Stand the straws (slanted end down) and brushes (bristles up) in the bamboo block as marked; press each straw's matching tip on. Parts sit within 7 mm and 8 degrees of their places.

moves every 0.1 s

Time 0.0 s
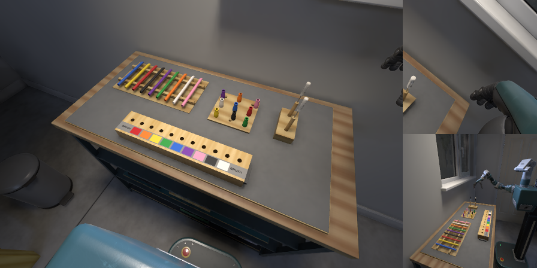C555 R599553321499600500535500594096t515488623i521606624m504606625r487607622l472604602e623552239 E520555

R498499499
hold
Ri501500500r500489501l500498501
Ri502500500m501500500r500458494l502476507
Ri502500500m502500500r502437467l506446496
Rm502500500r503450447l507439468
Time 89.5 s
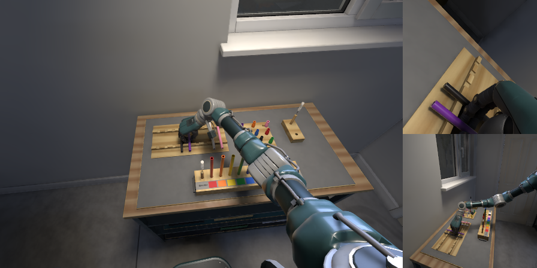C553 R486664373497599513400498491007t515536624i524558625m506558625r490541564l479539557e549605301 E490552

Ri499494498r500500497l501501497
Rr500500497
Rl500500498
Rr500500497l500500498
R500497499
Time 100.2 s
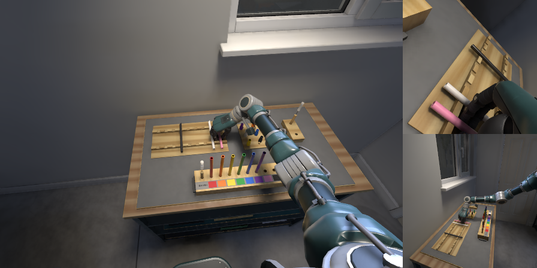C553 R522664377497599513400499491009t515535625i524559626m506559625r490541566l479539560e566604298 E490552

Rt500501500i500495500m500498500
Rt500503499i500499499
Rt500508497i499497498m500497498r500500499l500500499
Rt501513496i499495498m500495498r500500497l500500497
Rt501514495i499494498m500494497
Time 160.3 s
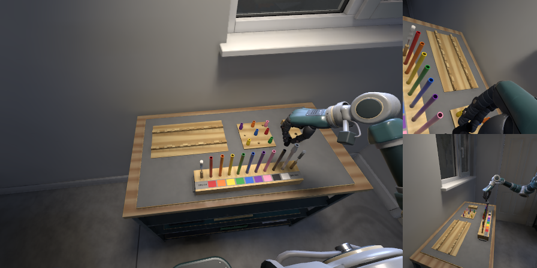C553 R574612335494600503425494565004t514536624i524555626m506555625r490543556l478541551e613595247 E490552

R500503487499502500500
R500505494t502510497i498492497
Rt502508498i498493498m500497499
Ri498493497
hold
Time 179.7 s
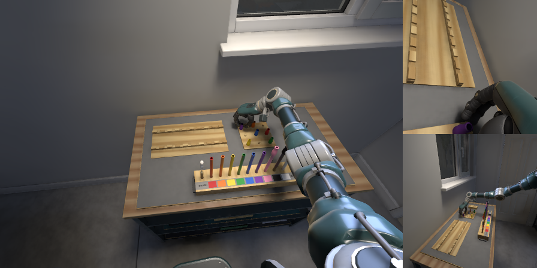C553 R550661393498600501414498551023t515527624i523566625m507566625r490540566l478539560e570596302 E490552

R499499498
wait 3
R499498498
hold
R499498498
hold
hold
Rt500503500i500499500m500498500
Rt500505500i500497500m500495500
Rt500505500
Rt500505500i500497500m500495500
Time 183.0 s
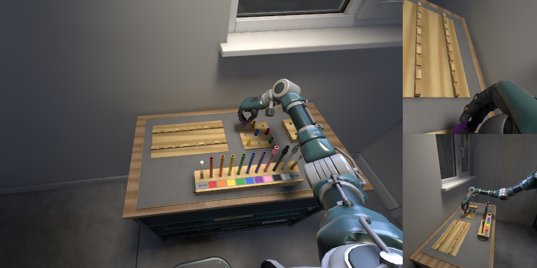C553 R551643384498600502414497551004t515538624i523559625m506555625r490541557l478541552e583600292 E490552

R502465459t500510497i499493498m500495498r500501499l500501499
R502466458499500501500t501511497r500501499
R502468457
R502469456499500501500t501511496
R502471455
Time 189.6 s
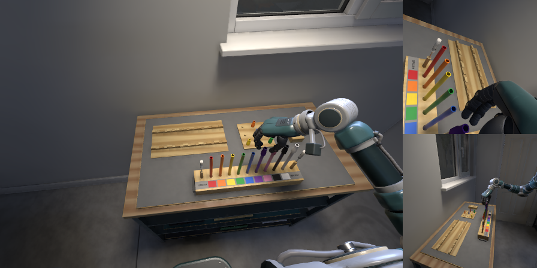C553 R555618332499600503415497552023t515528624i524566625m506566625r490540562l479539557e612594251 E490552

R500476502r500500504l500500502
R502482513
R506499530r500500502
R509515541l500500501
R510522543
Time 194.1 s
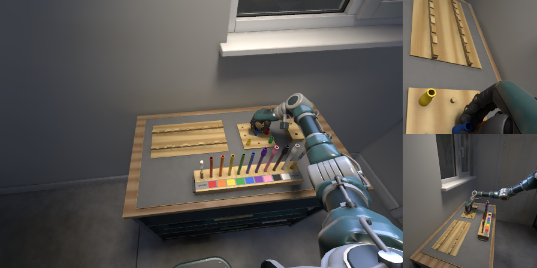C553 R567660383498600502414498551006t515536625i523560626m506555626r490541566l479539560e583599292 E490552

Rt500499500i500494500m501500500
Rt500504499i500497499m500498499
Rt500510496i499496498m500496497r500500498l500500498
Rt501513496r500500497
Rt501510497l500500497
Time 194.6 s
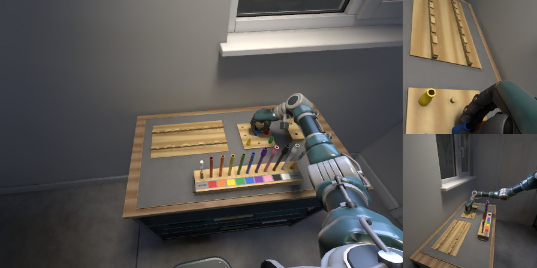C553 R567660383498600502414498551004t515537624i524559626m506555625r490541564l479539558e583599292 E490552

Rr500500497
Rt501508497i499495498r500500497l501500498
Rl501501498
Rr499500497l501501498
R499493498l500500498
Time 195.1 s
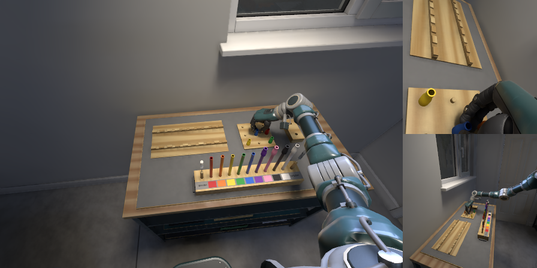C553 R567660383498600502414498551004t516537624i523558625m506555625r490540560l479540555e583599292 E490552

R498483498r500501497l500500498
R497473493
R494465485r500501498l500501498
R491461476
R488461469t501510497i499494498m499495498r499501499
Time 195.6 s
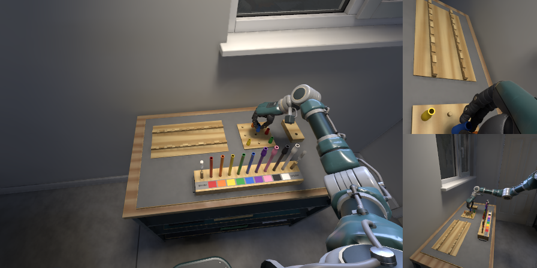C553 R565643376498600502414497552004t516537624i523558625m506554625r490541557l479541552e591599285 E490552

R486464465500501501500t501511497l500501499
R485466464t501512496r500501499
R484467463i499493498r500501499
R484468462
R484469461499499501500t501510497i498491497
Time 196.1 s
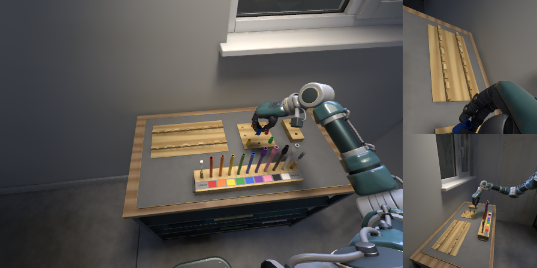C553 R557625357497600503415496552001t515539623i524559626m505552624r490543556l478542551e603598271 E490552

R484471460
R483473459499500501500
R482475459
R484479461
R486484465
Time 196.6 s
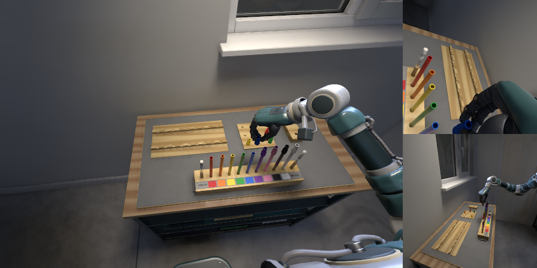C553 R549612336496600502415496552002t515539624i524559626m505552624r490543556l478542551e611593260 E490552

R488492472
R492501481
R496505490t501508497m501500500
R498503496t501506498i499492497
hold
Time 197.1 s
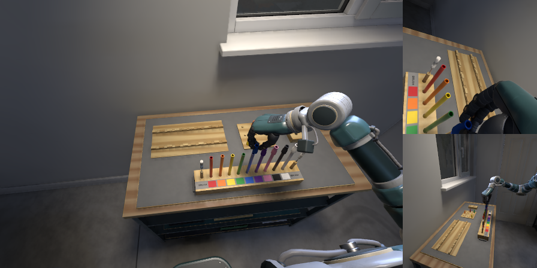C553 R546613329496600502415496552002t515539624i524559625m506552624r490543556l478542551e613592255 E490552

hold
Ri498493498
hold
R498500499
hold
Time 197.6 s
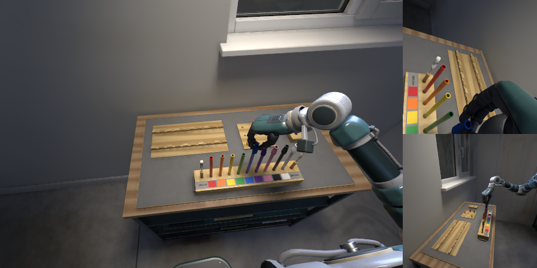C553 R546613330496600501415496552002t516539624i524559626m506552624r490543556l478542551e613592255 E490552

R499500499
hold
R499500499t501507498m500501500
R499500499501500501500
R500501498503500503500
R501503497506500505500
R503505496509499507500
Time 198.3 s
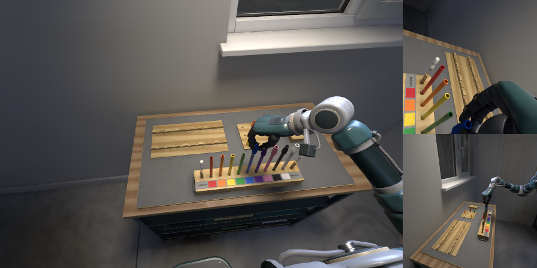C553 R547614329492599506415490552002t516539624i524559626m506553624r490543556l478542551e612595251 E490552

R504507495510499509500
R503506495509500508500
R502505497507500506500
R500505499504500503500
R499505500502500501500i498491497m500500501
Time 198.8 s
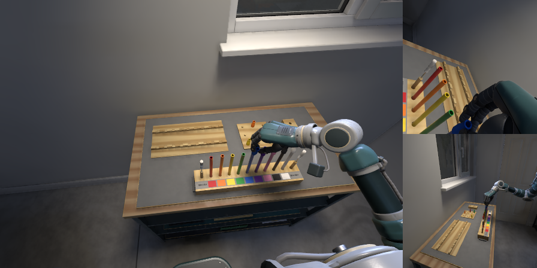C553 R549617329480596520417473549002t516539624i524559626m506553624r490543556l478542551e608603239 E490552

R498503501500500499500
R497501502497500498500
R496499503494500496500
R496499504492500494500
R496500504491500493500
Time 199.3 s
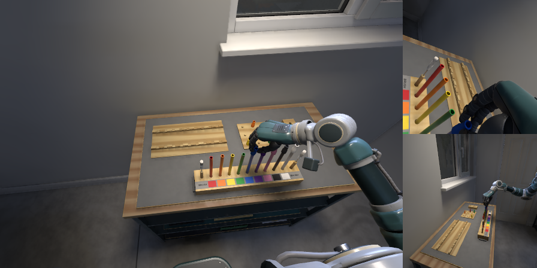C553 R548618330485598513416481550002t516539624i524559626m506552625r490543556l478542551e610600245 E490552

R496500503491501493500
R497500502493501495500
R498501501495500496500
hold
hold
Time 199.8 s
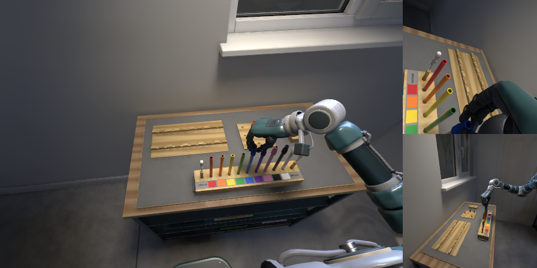C553 R547618331494600501415494552002t516539624i524559626m506552625r490543556l478542551e612595254 E490552

R499499498500500500500
hold
R498500499
R499502499501500500500t502507498i498492497m500501500
R499504498502500500500
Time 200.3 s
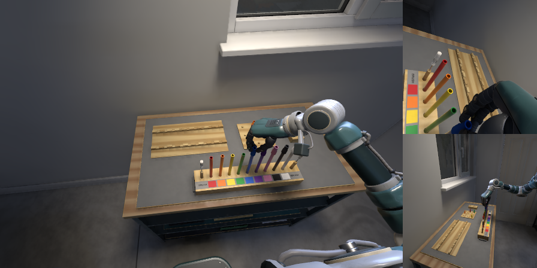C553 R547619331494600501415494552002t516539624i524559626m506552625r490543556l478542551e612595253 E490552

R499506497
R499507498501500499500
R499506499t502508497i498491497
Rt503509497
Rt503510496i498490496m500499500
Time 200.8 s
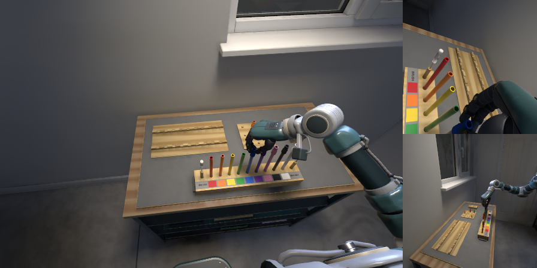C553 R547621331494600503415493552001t516539623i524559625m506552624r490543556l478542551e611596252 E490552

hold
Rt502507498i498492498m500500501
R500502499t501502499i499498499m500501500
Rt500499500i500501500
Rt500499500i500501500m500502500
R499501499t500498500i500502500m500503500
Rt500498500i500502500m500504500
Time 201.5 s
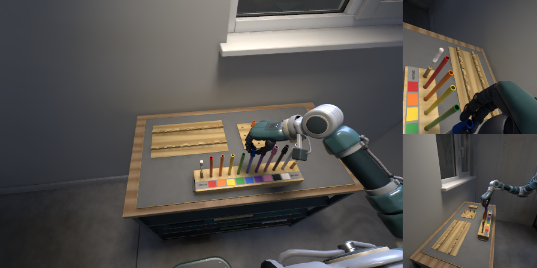C553 R547621331494600503415494552006t516537624i524562626m506554624r490543556l478542551e611596252 E490552

Rt500494501i500505500m500509501r500499501l500499501
R497497499t500492501i500506500m500511501r500497503l500500503
R496495500i499503500r500498506l500499504
R497490500r500499504l501497504
R499485500r500500503l501498505
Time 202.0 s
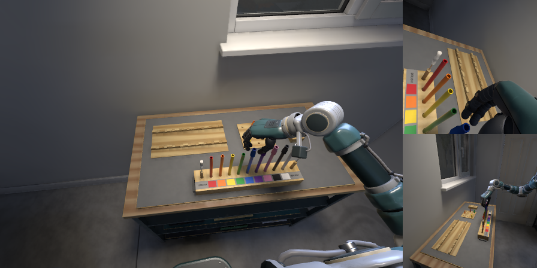C553 R546618331494600503415494552022t515529624i523566626m506566625r490540561l478539556e611595253 E490552

R501479502i500499500r500500502
R504477507r500500502
R512489521r500500502l500500502
R520505534t500499500r500500502
R525517539500500499500r500500502
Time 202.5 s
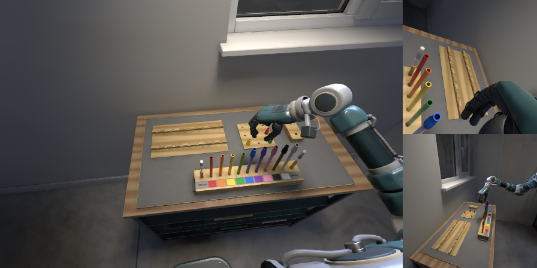C553 R553614342494600503415494552023t515528625i524566626m506566625r490540564l478539560e612592260 E490552

R526522537r500500502
R527526532500500499500
R528530529
R529533526
R528535524501500499500
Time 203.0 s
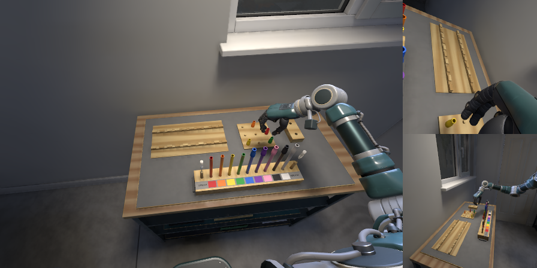C553 R566628358495600502415495552023t515528625i524566626m506566625r490540566l478539560e606595268 E490552

R527536523501500498500
R524536522
R521533519
R518528516500500499500
R513521512
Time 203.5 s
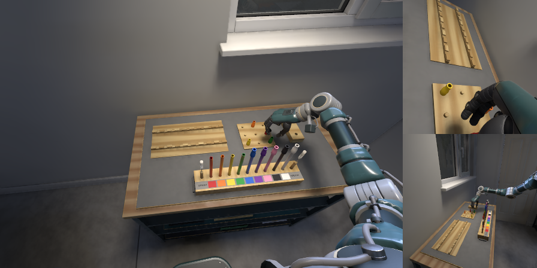C553 R580648370497600502414497552023t515528625i524566626m506566625r490540566l478539560e598598277 E490552

R508513508
R504506503
hold
hold
hold
hold
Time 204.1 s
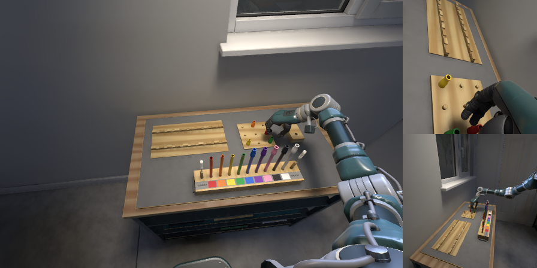C553 R582651372498600502414497552023t515528625i524566626m506566625r490540566l478539560e596598280 E490552

R499505499
R499512498
R499515498
R499515498500501499500
R499513499
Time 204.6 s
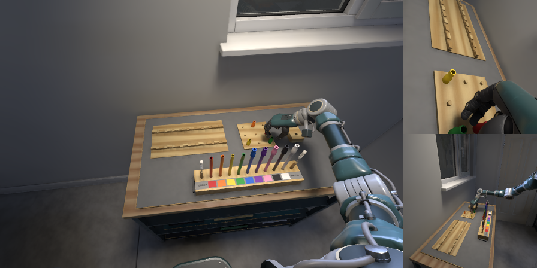C553 R582656372498600502415497552023t515528625i524566626m506566625r490540566l478539560e594600281 E490552

R499510498
R499504499
hold
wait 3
R500499498
hold
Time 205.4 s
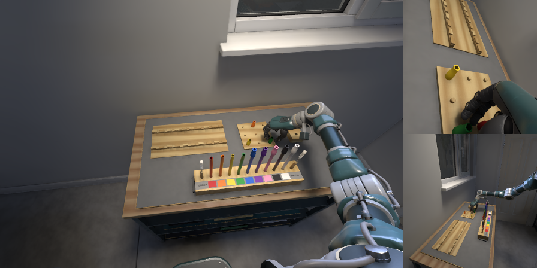C553 R582660372499600502415498552023t515528625i524566626m506566625r490540566l478539560e593601281 E490552

R499498498
hold
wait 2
Rt500506500i500494500m501495500
hold
Ri500494500m500495500
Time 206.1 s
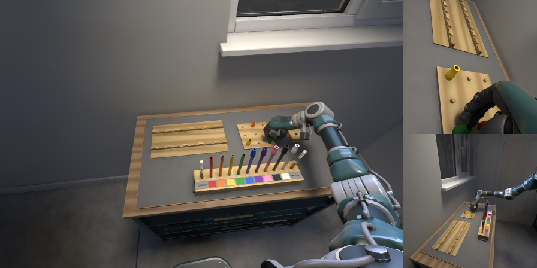C553 R582660372498600502415498552015t515532625i524561626m507562625r490540566l478539560e594601281 E490552

Rt500505500i500494500m500495500
Rt500505500i500494500m500495500
Rt500505500i500494500m500495500
Rt500501499m500499499
Rt500506498i499497499m500498499r500500499l501500499
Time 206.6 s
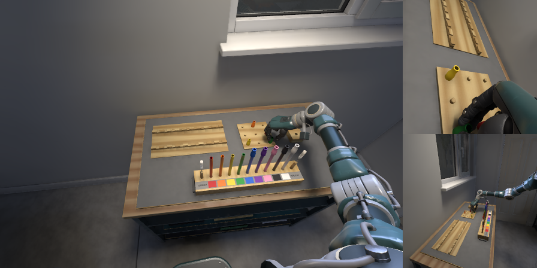C553 R582660372498600502415498552006t515535625i524555626m507557626r490540566l478539560e594601281 E490552

Rt501511496i499496498m499496498r500500497l501500497
Rt501512496
Rt501509497r500500497l501500497
Rt501507498i499496498m500496498r500500497l501500497
hold
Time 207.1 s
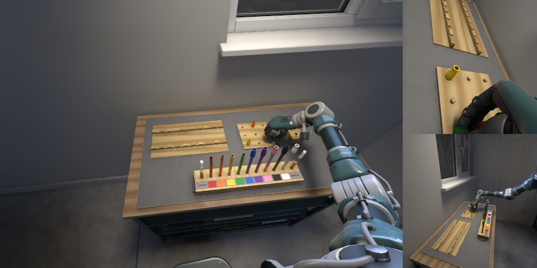C553 R582660372498600502415498552004t515537624i524555626m506557625r490540562l479539556e594601281 E490552

Rr500500497l500500498
Rr500500497l500500498
R499494499
R499484498r500501498l500501498
R496472496
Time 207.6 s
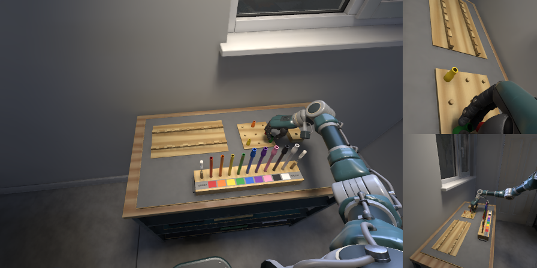C553 R582657372499600502415498552004t516537624i524555625m506557625r491540558l479540553e595600280 E490552

R491462492
R486456487r499501499l500501499
R482455483500500501500
R478457481t500509498m500495498r500501499l500501499
R476458481t500510497i499495499r500502499
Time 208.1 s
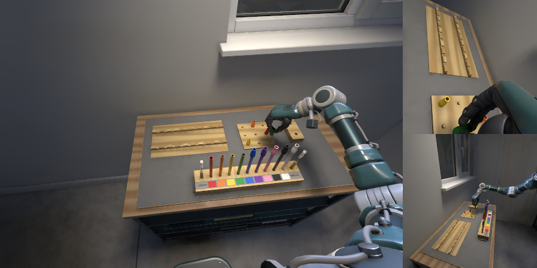C553 R575637366498600502415497552004t516537624i524555625m506557625r490541557l478541551e603596273 E490552

R475459480t501511496i498495498m500494497
R473460479499500501500i498494498
R471463477
R469466475
R467471473500500501500
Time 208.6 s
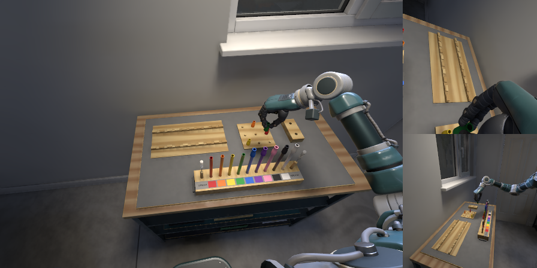C553 R560614354497600502415496552004t515537624i523554625m506557625r490543556l478541551e608592269 E490552

R466477469
R466486465499499502500
R467493462
R470500463
R475505467500500501500
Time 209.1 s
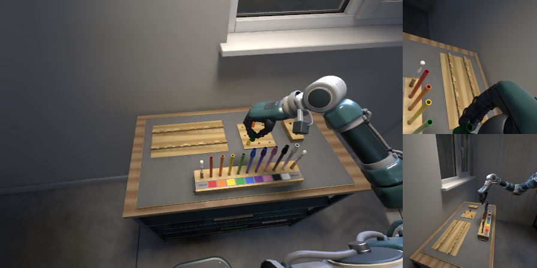C553 R543608336495600501414495552004t515537624i523554625m506557625r490543556l478541551e611592264 E490552

R482509475
R489512484
R495510492
hold
R498500499
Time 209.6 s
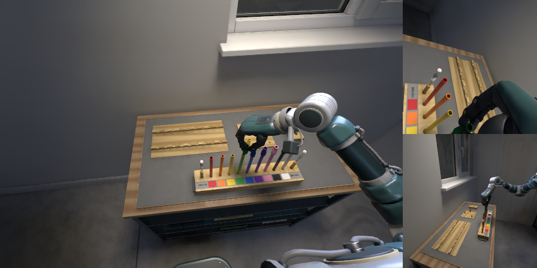C553 R538613329494600501415494552004t515537624i523554625m506557625r490543556l478541551e611594259 E490552

hold
hold
hold
R500502497504500501500
R500504495508500503500e500508479
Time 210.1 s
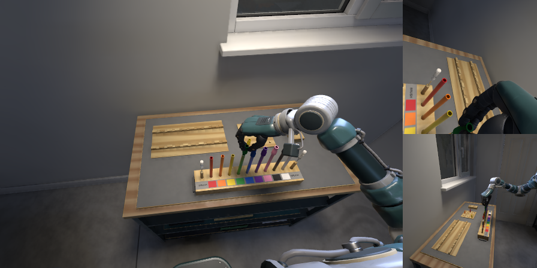C553 R538613328493600505415491551004t515537624i523554625m506557625r490543556l478541551e611595257 E490552

R501506493511500504500e498512470
R502506493512500504500e496513466
R501506494511500504500
R500505496508500503500
R500505499505500501500
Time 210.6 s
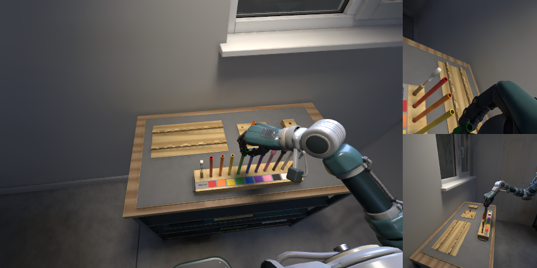C553 R539616327487596523416477549004t515537624i523554625m506557625r490543556l478541551e609601243 E490552

R499504501
R498503501499500500500
R498501502497500499500
R497500503493500497500
R496499504490500496500
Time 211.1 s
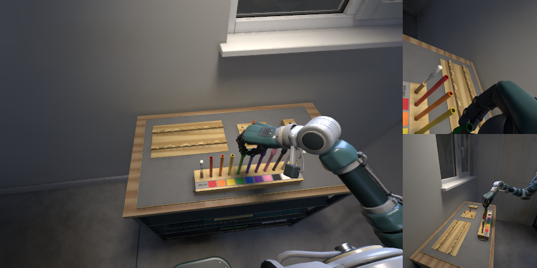C553 R538618328489598516415482550004t515537624i523554625m506557625r490543556l478541551e609601246 E490552

R497499505490500496500
R498500504490501496500
R498501502492501497500
R498501501494500497500
hold
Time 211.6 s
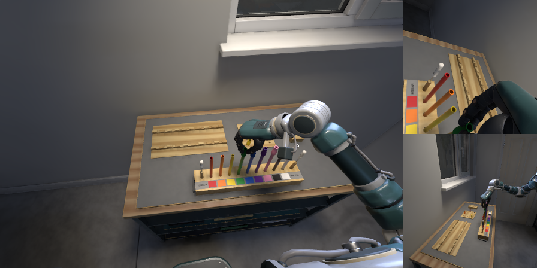C553 R537618330495600501415495552004t515537624i523554625m506557625r490543556l478541551e609597257 E490552

hold
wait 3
R498500499
hold
R498500499
Rt500510497
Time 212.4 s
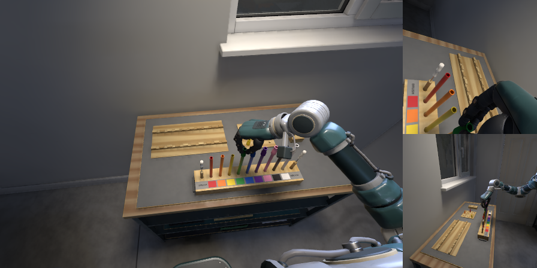C553 R537618330495600502415495552004t515537624i523554625m506557625r490543556l478541551e609597258 E490552

hold
hold
R499502498
R500505497501500501500
R500506497
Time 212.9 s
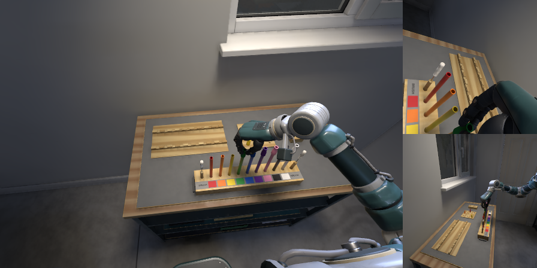C553 R537620329494600502415493552004t515537624i523554625m506557625r490543556l478541551e609597257 E490552

R499507498
R499505499
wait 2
Rt500505499i500498499m500497499
R499502499t501500500i500499500m500499500
Rt500499500i500501500m500501500
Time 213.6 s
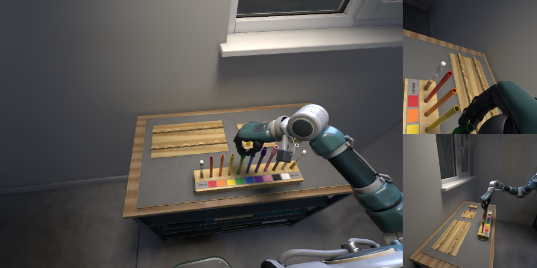C553 R537620329494600503415493552005t515535624i524554626m506557625r490543556l478541551e609598256 E490552

Rt500499500i500502500m500502500
Rt500498500i500503500m500503500
Rt500498500i500503500m500503500
R498497499t500493500i500510500m500508500r500500503l500500502
R497494500t500494500m500506500r500499504l500499503
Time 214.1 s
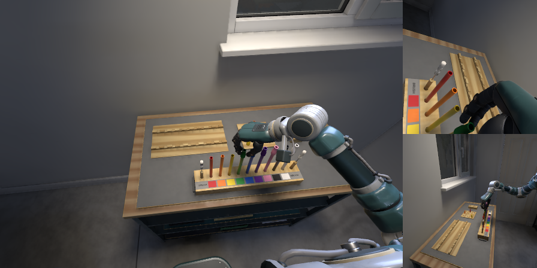C553 R537620329494600502415493552017t515530624i524562625m506564625r490543558l478541552e609598256 E490552

R497489500t500496500r500498507l501498506
R498485500i500502500
R500479504500499500500r500500503l500500503
R503477512501498500500r500500502l500500502
R508492527500495499500r500500502l500500502
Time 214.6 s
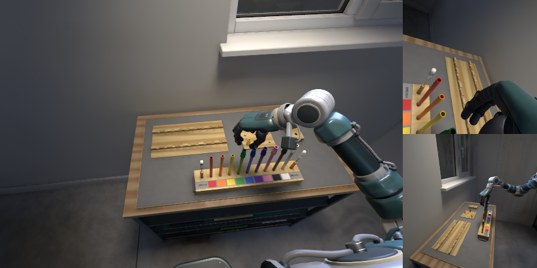C553 R538611334494600503413493550023t515528624i524566625m506566625r490541564l478540558e609595262 E490552

R512511539500493499500
R515525543500491499500
R517531539500490499500r500499501
R518535534500490499500
R518539529501491499500
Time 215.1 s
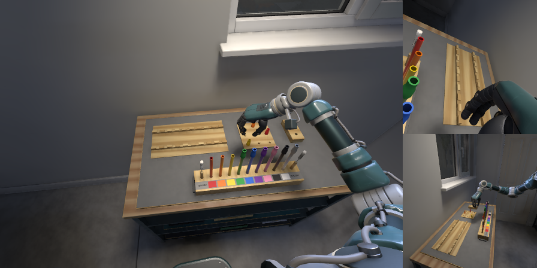C553 R547627355495600501406495534023t515528624i524566625m506566625r490540566l478540559e602598274 E490552

R517542527501491499500
R516542525501492498500
R513538522501493498500
R511533519501494499500
R508525514501495499500
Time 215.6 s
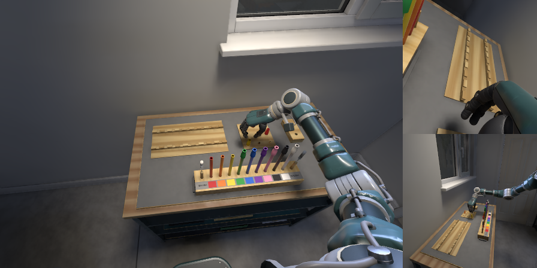C553 R554648367497600501402497522023t515528624i524566625m506566625r490540566l478540559e592601283 E490552

R505517509
R502508503
hold
R499499498500499500500
hold
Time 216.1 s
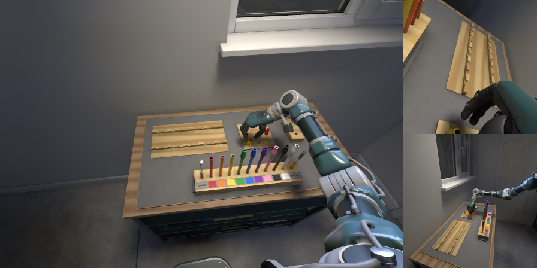C553 R555651369498600501402498519023t515528624i524566625m506566625r490540566l478540559e589601286 E490552

R499499499500500500500
hold
hold
R500498499
hold
R500499499
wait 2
